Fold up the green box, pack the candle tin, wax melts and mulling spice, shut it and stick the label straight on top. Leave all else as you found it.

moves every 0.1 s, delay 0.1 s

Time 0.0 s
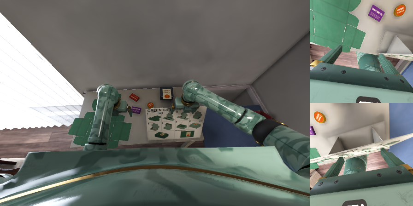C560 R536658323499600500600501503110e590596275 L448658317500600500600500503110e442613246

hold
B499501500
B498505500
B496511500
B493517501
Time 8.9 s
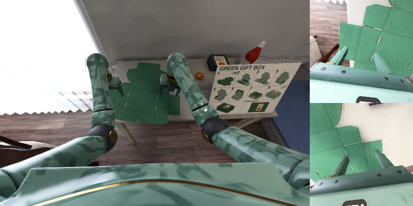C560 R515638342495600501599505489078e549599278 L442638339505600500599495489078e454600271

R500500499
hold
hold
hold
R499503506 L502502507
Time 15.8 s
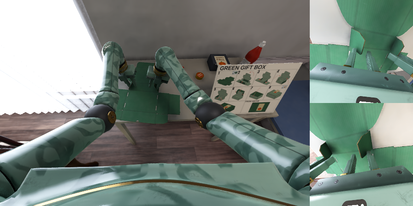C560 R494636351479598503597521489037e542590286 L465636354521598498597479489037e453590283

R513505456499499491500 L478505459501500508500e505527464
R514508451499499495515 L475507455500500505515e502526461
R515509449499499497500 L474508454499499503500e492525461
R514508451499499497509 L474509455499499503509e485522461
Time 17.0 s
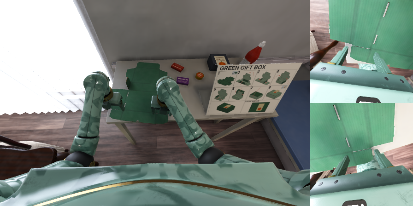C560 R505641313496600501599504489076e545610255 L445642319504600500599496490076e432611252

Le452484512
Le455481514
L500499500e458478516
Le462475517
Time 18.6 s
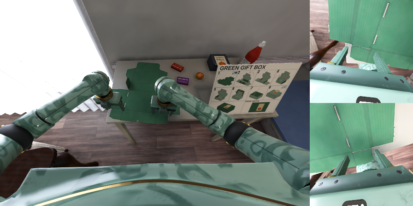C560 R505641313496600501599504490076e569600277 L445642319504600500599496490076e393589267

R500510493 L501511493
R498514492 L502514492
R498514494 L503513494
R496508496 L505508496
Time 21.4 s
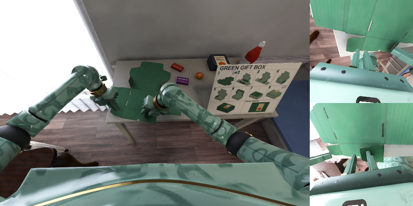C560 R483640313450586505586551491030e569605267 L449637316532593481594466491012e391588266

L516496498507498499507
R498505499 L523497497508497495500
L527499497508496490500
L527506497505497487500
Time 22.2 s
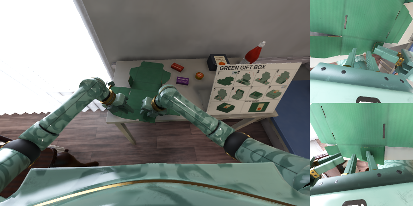C560 R482642313450586506586551492030e568606267 L466641314550586494586449491030e397597258

L501504499
hold
hold
R498505499 L492497503500500502503
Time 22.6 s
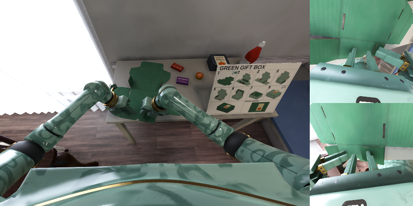C560 R482642313450586506586551492030e568606267 L468644314551586494585449491030e398598257

R498506499 L482493505501501504510e493494503
L471488508501502506500e487489505
L462485510501503508508e482483508
R498506499499500501500 L457483512501504509500e481480509
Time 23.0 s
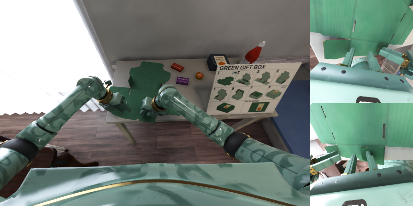C560 R482642313450586506586551492030e568606267 L458640316544589495589455488048e395596259

L459487512501503509500
L469503509500502507500
L483519505
L499521501500501501500
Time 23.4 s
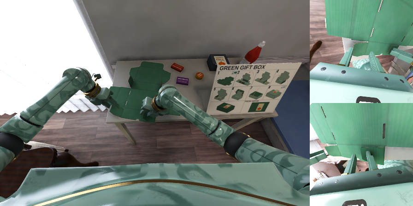C560 R482642313449586506586551491030e568606267 L443639320534594494593466484048e388589261

L510513498501500501503
L516500497
L517489497
L518484497500500499497
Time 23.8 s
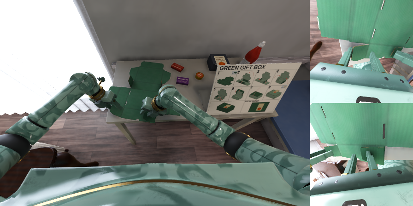C560 R482642313450586506586551491030e568606267 L447642320532595495593467484052e391591261

L519485497499501499478
L515488498498501499500
L512493498497501499500
L517497497498500494500e508507500
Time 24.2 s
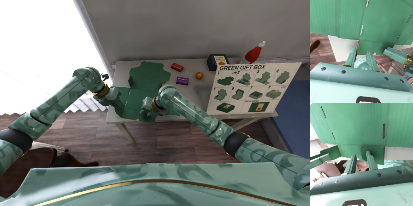C560 R482642313449586506586551491030e568606267 L454636319533594493593466484030e392590264

L524501496500499489500
L526510496500499487500
L524517496499500488500
L516519497499500493500
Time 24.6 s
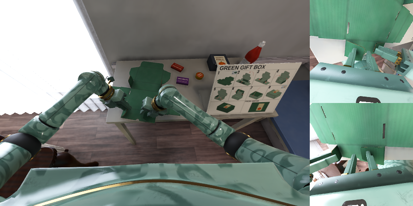C560 R482642313449586506586551491030e568606267 L464638317547588492587452485029e396594263

L509517498
L504510499
hold
hold
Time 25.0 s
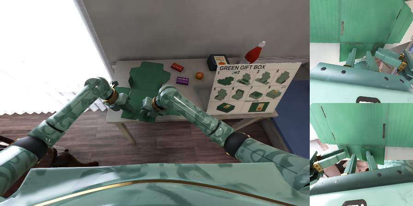C560 R482642313450586506586551491030e568606268 L467643316550586492585449485029e400598261

R501499498499500498500 L498496501500500504500
R504492498499500494500 L494489502501500508500
R508487495498500490500 L490485505502500512500
R511486493499500486497 L488486507503500516500
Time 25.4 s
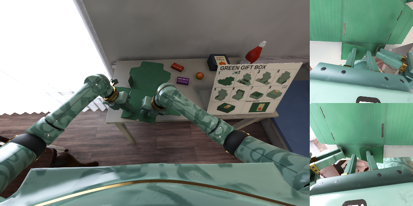C560 R484640312455589505589545491030e568605268 L466640316543590492589457485029e399596262

R512490493501501485500 L489490514503500518500
R512494494504502485500 L491494520503500517515e513491524
R511498496508503486500 L493498528506500515500
R510500497510504488494 L495502534509499513538
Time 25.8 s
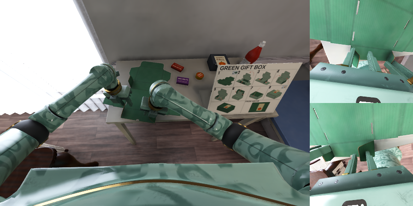C560 R489636309476597510596525490027e566602274 L461637324518598497597482483045e401591272

R510500497511504489500 L496506538512499508500
R509501497511504489496 L498509539514499504530
R509501496511504489500 L498510539515499503500
R509501496511503489500 L498511536515499503506
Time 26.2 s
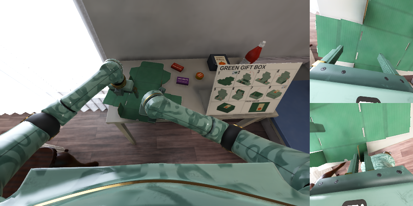C560 R493637308494596527599510487017e564603273 L460640341507599515598496483104e408591277

R508500497510503491500 L499515525511500502500
R506499498508503493483 L500518513506500501500
R503500498504501496500 L500518505503500501500
L500517501
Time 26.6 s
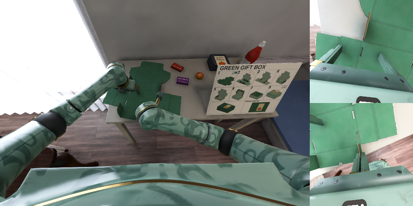C560 R496637307507591540599500483002e561605270 L459646350504596528599501483109e413592278

L499516500
hold
hold
R501497505495500500507 L498516500
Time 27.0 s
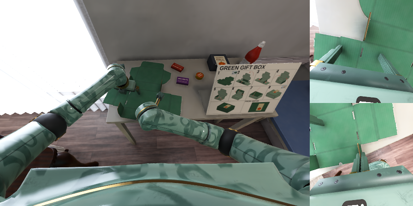C560 R496637308507591540599500483002e561605270 L460647351505596528598500483109e413592278

R502494512490501501500 L499517500
R503491518487501502500
R503491522486501503500
R503493524486501503507 L498517499
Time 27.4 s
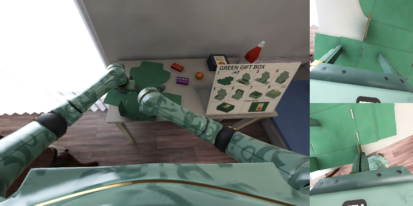C560 R497635312505597523599499483003e559604273 L459647352505596529599500484109e413593279

R503496524485501504500
R503500523485501504500
R503503522485502504500
R503506519485502504500
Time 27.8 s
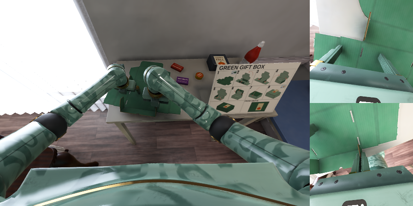C560 R498634320501600497599499483003e555599280 L459647352505595529599500484109e413593279

R503508517485501504500
R502509515485501503500
R502510514485502503500 L498517499500502503500
R501511512485502503500 L498517499504502503500
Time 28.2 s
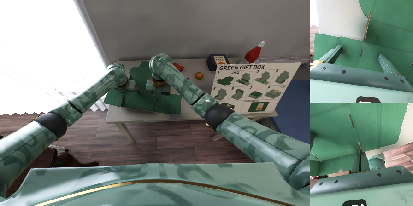C560 R499636326496596472599499483003e551592288 L459647352505595530599500484109e413593279

R501511510485501503500 L498517499508502502500
R500510508486501503500 L498518499512501501500
R500509506489501502500 L497518499515501501500
R499507504495501501500 L497518499516501501500
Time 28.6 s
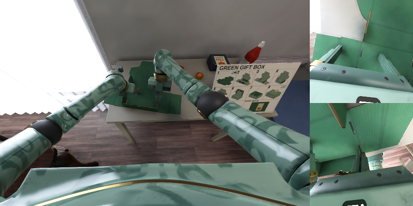C560 R500639329491586450599500483002e542583294 L460647352508589545599500484109e409595274

L497518499515501501500
R499505502 L498518499512501502500
R499505502500501500528 L498518498508501502500
L498519498505500502500
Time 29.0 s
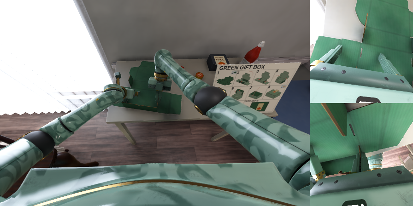C560 R500639329491585448599500483002e539579296 L459646352511577563598500482109e404598265

hold
hold
R500500503501500500503
R501498511504500499500
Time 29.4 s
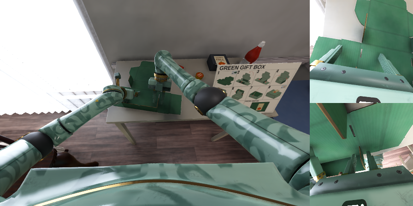C560 R500640329491585448598500482033e539580295 L460646351512576564598500482109e403598264

R503494520508500498506
R505491529512500498500
R507490536515500497500
R507491539517500497500
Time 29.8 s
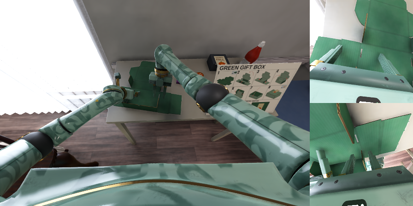C560 R502637338493592461598500482039e540577297 L460646351512576564598500482109e403598265

R507494538517500497497
R506499537517500497500
R506505535517500497497
R505507531515500497500
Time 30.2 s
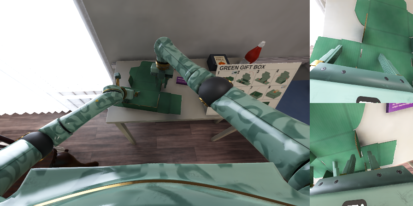C560 R504635355497599486598500482033e542573300 L460646351512576564598500482109e403598264

R504507524512500497497
R502504514
R501502506502500500497
hold
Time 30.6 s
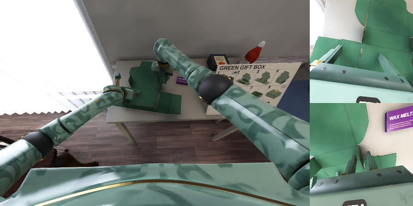C560 R506636363500600500598500482027e541572301 L460646351512576564598500482109e403598264

R500502501500500500497
hold
R499501501500500500497
R499501501
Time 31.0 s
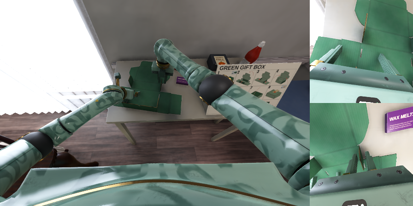C560 R506637363500600500598500482021e541572301 L460646351512576564598500482109e403598264

R500501501500500500497
hold
R500501501500500500497
hold
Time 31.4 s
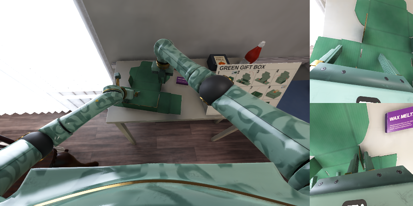C560 R506637363500600501598500482015e542572301 L460646351512576564598500482109e403598264

R500501501499500500497
hold
R499501501500500500497
hold
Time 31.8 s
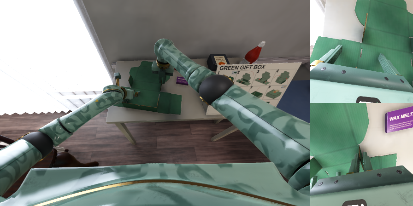C560 R506637363500600500598500482008e542572301 L460646351512576564598500482109e403598264

R500501501500500500497
hold
R501501501500500499497
hold
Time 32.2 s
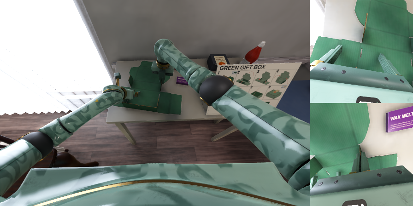C560 R506637363499600501598501483002e542573300 L460646351512576564598500482109e403598264

hold
R500499497504500498507
R499497493509500497500
R497495489513500497500
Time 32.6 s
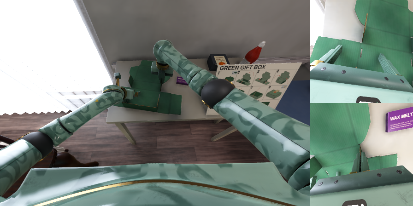C560 R505636362501600506599500483002e544575299 L460646351512576564598500482109e403598264

R496495486515499497500
R495496484515499497500
R495498484515499498500
R494500484515499498500
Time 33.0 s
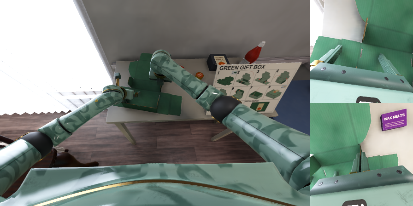C560 R505634357506594533599499483002e554587292 L460646351513576563598500480110e403598264

R494502483514499498500e513513486
R493505482514499498500
R493508481514499498507
R493514479513498498500
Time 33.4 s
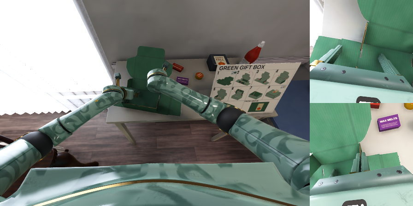C560 R504633351511581557598500482002e561594286 L460646351513576563598500480110e403598265

R493519479511498498500
R493523481507498498500
R494524486503498499500
R496518493500498500500
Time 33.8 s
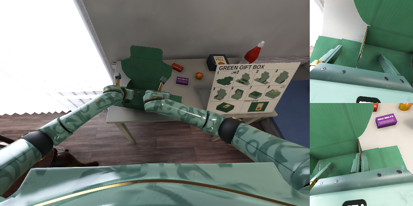C560 R502637343513569572598499482003e563600279 L460646352513576564598500481110e403598265

R497512498
hold
hold
R498509500498500500490 L495514498504497502480
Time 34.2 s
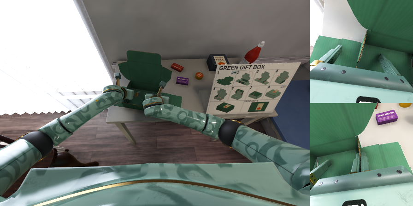C560 R502640342513568572598500483003e563601277 L460646352513576564598500481110e403598265

R498510499498501500500 L495509498505497500460
L495509498504497500460
R498510500497500500500 L497509498504499500460
L498509498504499500460
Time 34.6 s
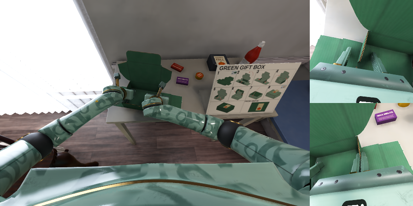C560 R502640341514567572598500481002e562601276 L459646351511576564598500483044e403598264

L498509498504499500470
hold
hold
hold
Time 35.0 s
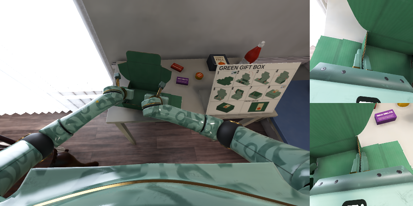C560 R502640341515567573598500480002e561602276 L459645351511575565599500483002e403598264

L497512498503500500500
hold
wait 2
R498510499497498500523
L497514498
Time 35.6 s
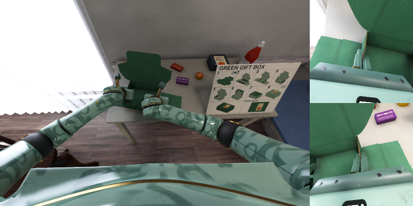C560 R502640341515567573598500480002e562602276 L459645351511575566599500483002e403598264

R498509499496499500526 L497517498
R498503496494499501500e502499503
R497495492490498502530
R497482488487499502500
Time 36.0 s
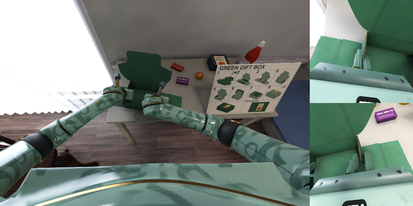C560 R502639340513571570598500481031e562601276 L460645351512574566598500482002e403598263

R498474486486500502503
R501475488485500503500
R505480490484500504500e493503495
R512490493485500506500
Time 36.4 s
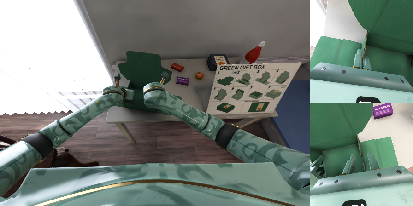C560 R502629334509584554598501482035e560603274 L460645351512574566598500483002e403598263

R518498496485499507505
R521503498485499507500
R522507499485500507510
R524514498485500505500
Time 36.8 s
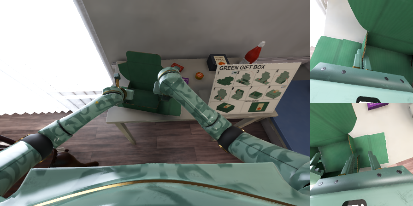C560 R510628332499594533598507482050e562604272 L460645351512574566598500483002e403598263

R525520497485499503515
R525526497486499501500
R523528497488500499507
R519524497491500498500
